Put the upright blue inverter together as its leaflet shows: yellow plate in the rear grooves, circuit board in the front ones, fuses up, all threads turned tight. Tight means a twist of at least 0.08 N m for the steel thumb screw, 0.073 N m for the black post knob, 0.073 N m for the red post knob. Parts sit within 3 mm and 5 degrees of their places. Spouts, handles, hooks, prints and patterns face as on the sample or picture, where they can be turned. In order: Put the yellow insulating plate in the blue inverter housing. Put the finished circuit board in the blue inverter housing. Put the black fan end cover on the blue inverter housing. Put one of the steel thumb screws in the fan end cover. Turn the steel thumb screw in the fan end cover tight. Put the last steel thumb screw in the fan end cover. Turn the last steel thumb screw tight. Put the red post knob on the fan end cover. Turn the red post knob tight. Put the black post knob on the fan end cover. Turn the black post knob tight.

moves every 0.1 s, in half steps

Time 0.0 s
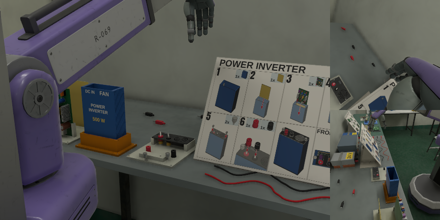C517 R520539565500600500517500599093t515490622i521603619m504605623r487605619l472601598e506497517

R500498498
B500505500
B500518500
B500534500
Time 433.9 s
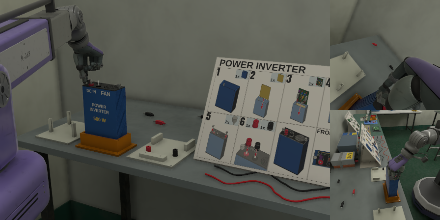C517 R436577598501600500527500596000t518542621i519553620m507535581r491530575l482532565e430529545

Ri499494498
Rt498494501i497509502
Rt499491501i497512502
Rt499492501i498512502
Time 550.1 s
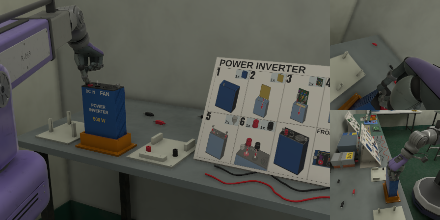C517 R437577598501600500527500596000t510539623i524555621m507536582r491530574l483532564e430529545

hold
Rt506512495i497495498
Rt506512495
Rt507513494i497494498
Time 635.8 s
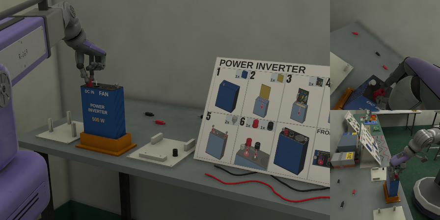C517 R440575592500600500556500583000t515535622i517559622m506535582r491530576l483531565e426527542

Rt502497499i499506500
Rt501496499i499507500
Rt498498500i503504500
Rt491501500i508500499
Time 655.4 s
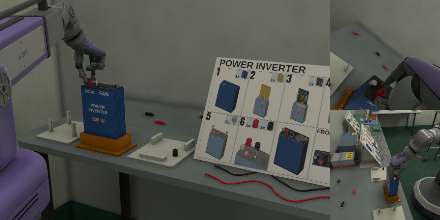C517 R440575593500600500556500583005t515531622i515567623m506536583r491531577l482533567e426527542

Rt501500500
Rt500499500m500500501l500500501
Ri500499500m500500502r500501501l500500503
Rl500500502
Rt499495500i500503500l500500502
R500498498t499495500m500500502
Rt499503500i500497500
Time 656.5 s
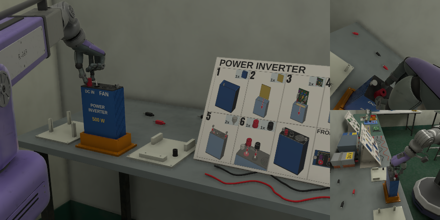C517 R440575593500600500556500583002t515533622i515564622m506536587r491532579l482532570e426527542

Rt500504500i501495499
Rt500499500i500502500
Rt501507497i501494499m500499499r500499498l500500499
Rt502516493i502485496m501498496r500499496l501499497
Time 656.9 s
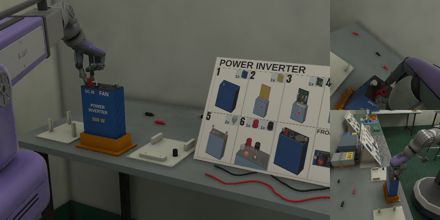C517 R440575593500600500556500583000t515535622i516562622m506536586r491531578l482532569e426527542

Rt503522490i504477493l501499496
R502498498m500498496r500499496l502499496
Rt503522490i502478492m500498496r500499496l502500496
Ri500478492m500498496r500499496l501500496
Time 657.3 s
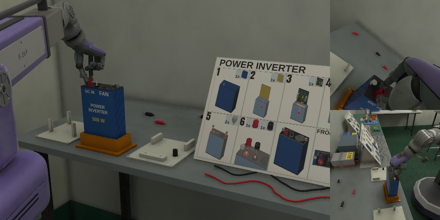C517 R440575593500600500556500583000t514536621i516560622m506533581r492530573l484531564e426527542

Rm500499496r500499496l501499496
Rt505523490i504478492m500499496r500499496l500499496
Rm500499496r500499496
R502498498500506500500m500499496r500499496l500500498
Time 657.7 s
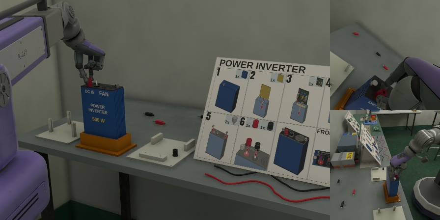C517 R439575593500600500556500583000t514536621i516560622m507532576r492529569l483530559e426527542

R502498498500514500500m500499496r500499496l500501498
R502498498502520500500
R502498498500520500500t505521491i503480493m500500497r500500496
R502498496500520500500t504517493i502485495
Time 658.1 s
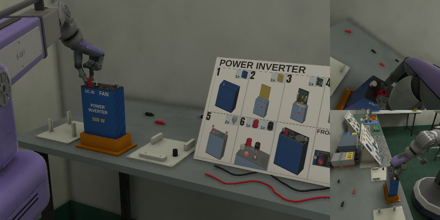C517 R439575593500600500566500575000t514536621i517560622m507531572r492528565l483531557e423527544

R502498498500520500500t504520492i502482494m500501498
R504498498500520500500t504514495i501487497m500501498r500501497l501500500
R504498498500520500500t505515494
R504498496500520500500t506518493i502484495r500500498
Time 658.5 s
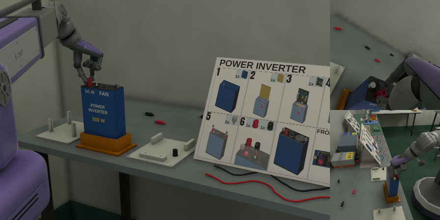C517 R440575593500600501576500565000t514535622i516560622m507532570r492529564l483531556e421527546

R502498496500520500500t506521491i502483494
R502498498500520500500t505518493i502485496l500500501
R500498498500520500500
R500498498500520500500t506518493
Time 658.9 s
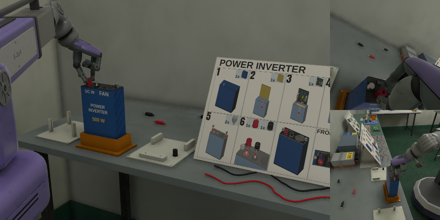C517 R440575593500600501584500554000t513535621i516560622m507532570r492528564l483531556e419527549

R502498498500520500500
R502498498500520500500
R500498498500520500500t508520491i503483494
R500498498500520500500t508523490i503481494
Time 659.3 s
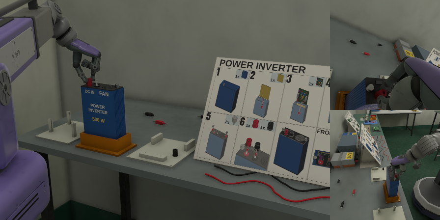C517 R440575593500600501591500542000t512536621i516560622m507532570r492528564l483531556e417527552

R500498498500520500500i503480493
R502498498500520500500t509523490
R502498498500520500500t510523489
R502498498500514500500
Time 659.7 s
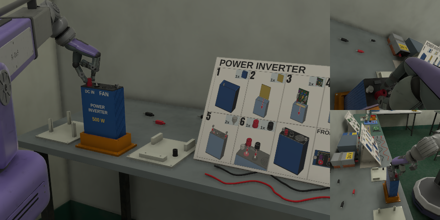C517 R440575593500600501596500529000t511536621i516559622m507532570r492528564l483531556e415527555

hold
Rt512523490
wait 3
Rt513523489
hold
Rt513521490i503483494
Rt506510497i501492498r500500499
Rt499500500i499500500r500500499l499500500
Rt500499500r499500500l500500499
Ri500501500r499500500l501500500
Rt501499500r500500501l501500500
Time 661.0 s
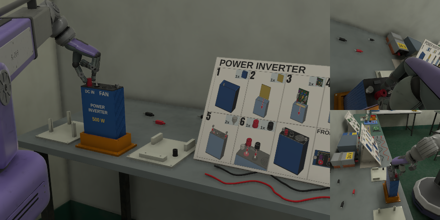C517 R440575593500600501596500528000t510534621i516561622m507532570r492528564l483531556e415527556

Rt501498500i500501500r501500500
Rt502494500i499505501m500500503r500500502l500500502
Rt503492500i499510501r499501505l500500505
Ri499508501m500502510r499501505l500500510
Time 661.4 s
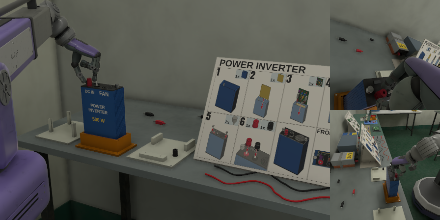C517 R440575593500600501596500528006t512529621i515567623m507532572r492529566l483531558e415527556

Rt502496500i499504500m500501506r499502509l500500506
Rm500503510l500501508
Rt501499501m500502507r500502506
Rm499502507r500501503l500502505
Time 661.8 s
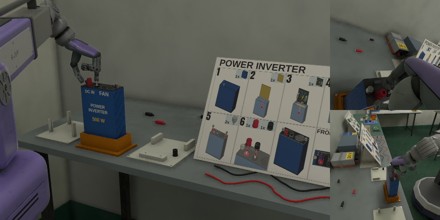C517 R440575593500600501596500528013t514525622i515570623m507535583r491531576l482531567e415527556

Rt501500500m499501503l500501502
Rm500501502l500501502
hold
hold
R502482498
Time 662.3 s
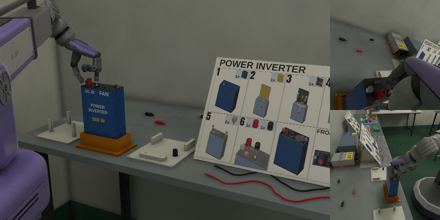C517 R440575593500600501596500528013t515525622i515571623m507536587r491531578l482532570e415527556

R506466498500498500500
R519464490500490500500
R539474483500480500500
R558486475502470500500
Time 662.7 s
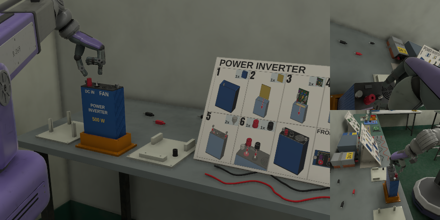C517 R445569591500600500593500537013t515525622i515571623m507536587r491531578l482532570e418522553

R570496472502462500500
R574504470500458500500
R574506472500458500500
R576506470500460500500
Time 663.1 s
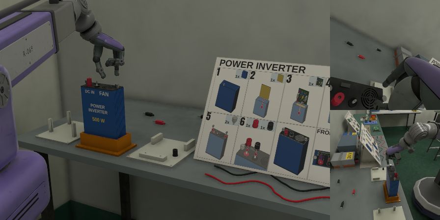C517 R459570586500600500579500562013t515525622i515571623m507536587r491531578l482532570e434523542

R576506470502460500500
R574508470502460500500
R574516470500460500500
R572532468500464500500
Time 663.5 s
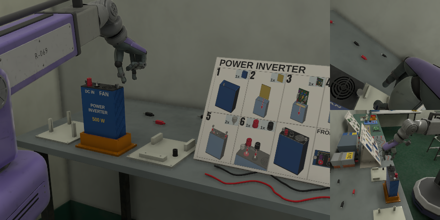C517 R474573580499600500559500581013t515525622i515571623m507536587r491531578l482532570e451525532

R572548466500466500500
R571566464500468500500
R572578466500468498500
R569588464500470498500
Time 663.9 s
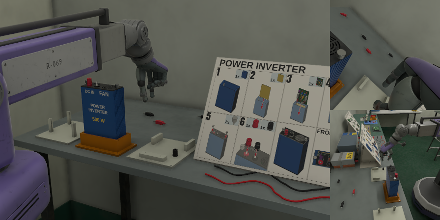C517 R488587574500600500539500592013t515525622i515571623m507536587r491531578l482532570e468535524

R567590465500470500500
R567590465500472500500
R566586467500472500500
R560576469500474498500
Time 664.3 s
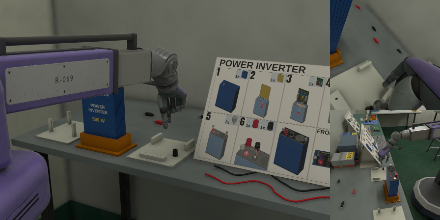C517 R502605567499600500520500598013t515525622i515571623m507536587r491531578l482532570e484551519

R550566472500478498500
R535544481500486500500
R521526488500492500500
R509512493500496500500
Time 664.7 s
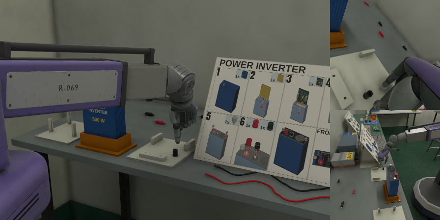C517 R508614564500600500510500599013t515525622i515571623m507536587r491531578l482532570e494559516

hold
hold
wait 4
R498498500
hold
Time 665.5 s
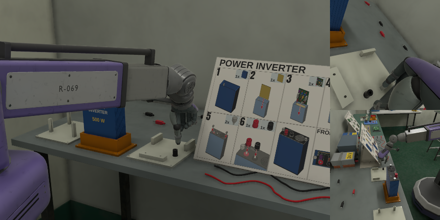C517 R508614564500600500510500599013t515525622i515571623m507536587r491531578l482532570e494560516

hold
hold
R494512500
R488526505
R486540505
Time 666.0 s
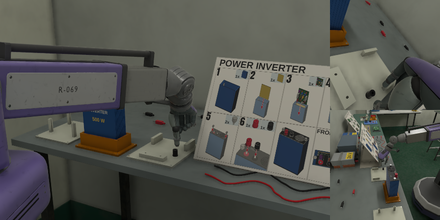C517 R507617564500600500510500599013t515525622i515571623m507536587r491531578l482532570e493562516

R488544505
R492536503
R496524500
R500510498
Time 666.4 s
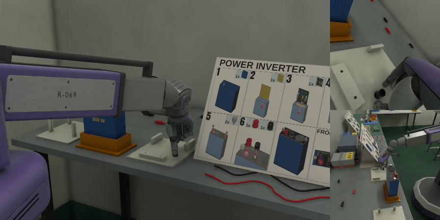C517 R505624565500600500510500599013t515525622i515571623m507536587r491531578l482532570e492568517

R500502498
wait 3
Rt500503500i500497500
Rt500504500i500496500
Ri501495500
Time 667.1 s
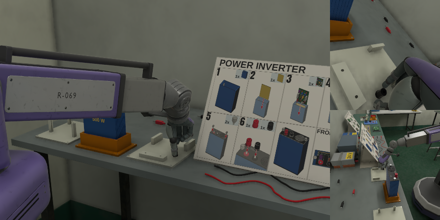C517 R505625565500600500510500599010t515527622i515568623m507536587r491531578l482532570e492569517

Rt500504500i501495499
Rt500504500i501495499
Ri500498500
Rt500504500i500502500
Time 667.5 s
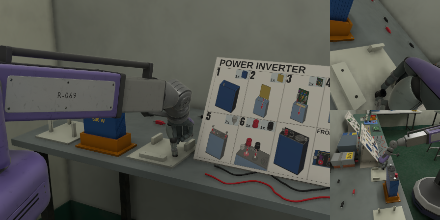C517 R505625565500600500510500599003t515532622i516563622m507536587r491531578l482532570e492569517

Rt500504500i500502500
Rt500504500i500498500
Rt500504500i500499500
Rt500501500i499504500
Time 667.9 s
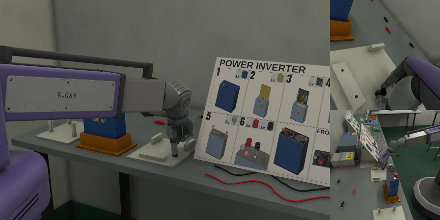C517 R505625565500600500510500599000t515535622i516564622m507536587r491531578l482532570e492569517

Rt500503499i500499500m500500499
Rt501507497i501494499m500498496r500499496l501499498
Rt501512496i502488498l501499496
Rm500498496r500499496l502499496
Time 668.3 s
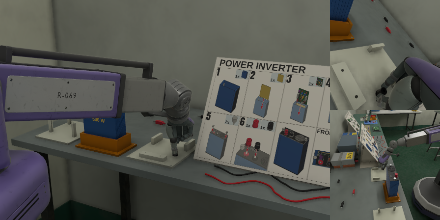C517 R505625565500600500510500599000t515538621i516564622m507535584r491531576l482531567e492569517

Rm500498496r500499496l502500496
Rt502512496i501490498m500498496r500499496l501500496
Rm500499496r500499496l501499496
Rm500499496r500499496l501499496
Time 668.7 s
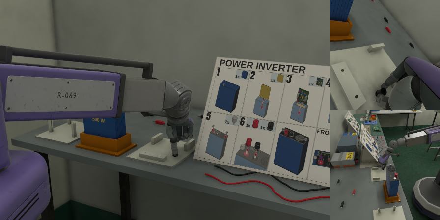C517 R505625565500600500510500599000t515537622i516563622m506533580r492530571l483531562e492569517

Rm500499496r500499496l501500496
R500490498m500499496r500499496
R500480500m500499496r500499496l500500498
R498462500t503513495m500499496r500500496l500500499
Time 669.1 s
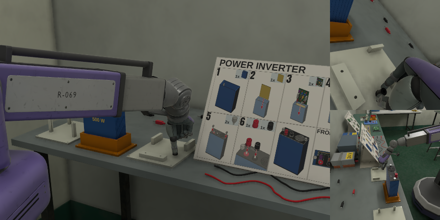C517 R505623565500600500510500599000t515538622i516563622m507532575r492528567l484531558e492567517

R492446503
R479430508500502500500m500500497r500500497
R463418517500504500500
R450412524500506500500
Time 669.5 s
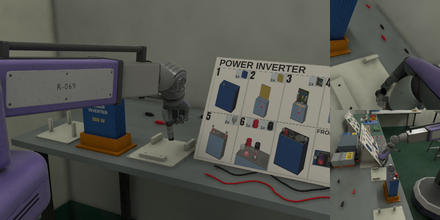C517 R501610567500600500511500599000t515538622i516563622m507532571r492528565l483531557e488556518

R444408527500506500500
R442408527
R442408527500504500500
R442408527500506500500
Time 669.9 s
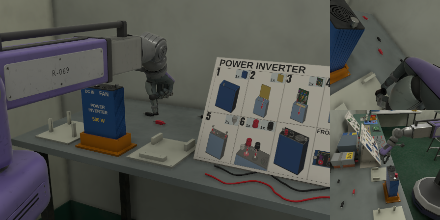C517 R490592572500600500515500599000t515538622i516563622m507532571r492528565l483531556e477541522

R440408527500506502500
R440412527500506502500
R436416527
R430432528502506500500
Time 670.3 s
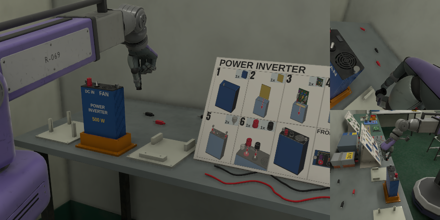C517 R477574578500600500519500598000t515538622i516563622m507532571r492528565l483531556e466526527

R422448528502506500500
R410468529500506500500
R404484530500506500500
R400496530500508500500
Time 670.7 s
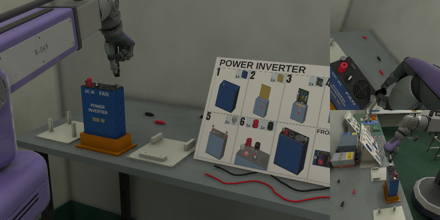C517 R460567584500600500524500597000t515538622i516563622m507532571r492528565l483531556e450520532

R404504530500506502500
R433514519500504502500
R469518509
R492514501
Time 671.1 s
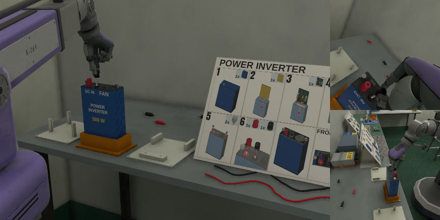C517 R446569589500600500527500596000t515538622i516563622m507532571r492528565l483531556e438522536

hold
hold
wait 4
R502498498
hold
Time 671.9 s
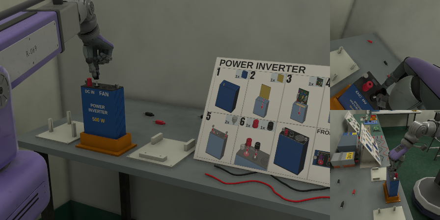C517 R446570589500600500527500596000t515538622i516563622m507532571r492528565l483531556e438523536

hold
R502500498
R502500496
R502502496
R502504498
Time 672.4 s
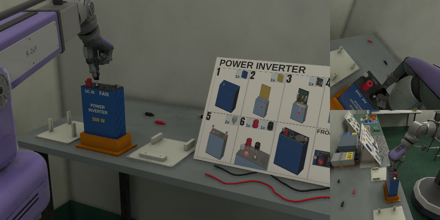C517 R446570588500600500527500596000t515538622i516563622m507532571r492528565l483531556e438523536

R502506498
R502508498
R502508498t504514495i501491498m500501499r500501498
R500510498
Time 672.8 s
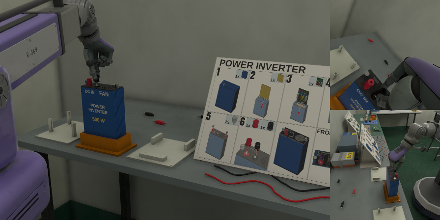C517 R446572588500600500527500596000t516538622i516563622m507532570r492528565l483531556e438525536

R500510498
R500512498t502513495
R502510498
R502506498
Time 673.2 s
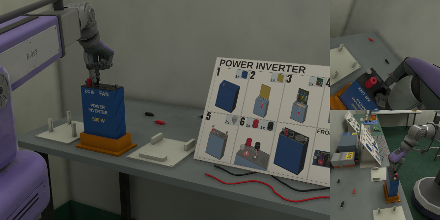C517 R446575588500600500527500596000t517538622i516563622m507533570r492529564l483531556e438527536

R502498498
hold
R500498500
hold
hold
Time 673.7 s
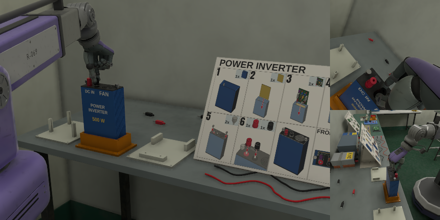C517 R446574588500600500527500596000t517538622i516563622m507533570r492529564l483531556e438527536

hold
Rt501509497i502490498m500500501r500500501l500500501
Rt500498499i500502500m500500503r500500503l500500502
Rt500495500i500505501m500501504r500500504l500500503
Rt496497500i503504501m500501504r500501504l500500504
Rt492500500i508501501m500501504r500501503
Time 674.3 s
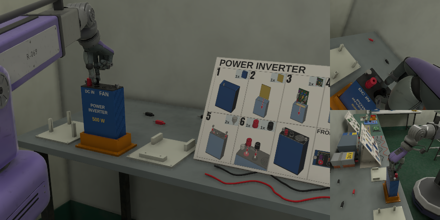C517 R446574589500600500527500596001t514534622i518567623m507534574r492529569l483531560e438527536

Rt489504500i511496500r500501503l500500503
Rt490505500i509495499m500501503
Rt497507500i503493499r500500502l500501502
Rt505511499i497490498
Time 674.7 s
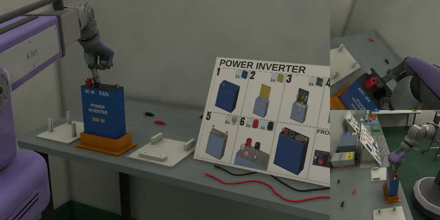C517 R446574588500600500527500596000t505538622i527560622m507535577r492530572l483531563e438527536

R502498498t509514497i494487497m500500502r500500501
Rt511511497i495491497l500500501
Rr500501501
Rt510511496i497492498
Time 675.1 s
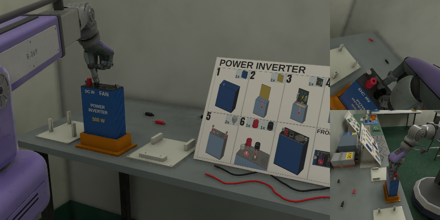C517 R446574589500600500527500596000t508538623i523558622m507535578r492530573l483531564e438527536

Rt510512495i497492497
Rt510513495i496491497l500500501
Rt510513494r499500501
Rt510514494i497488497m500500502
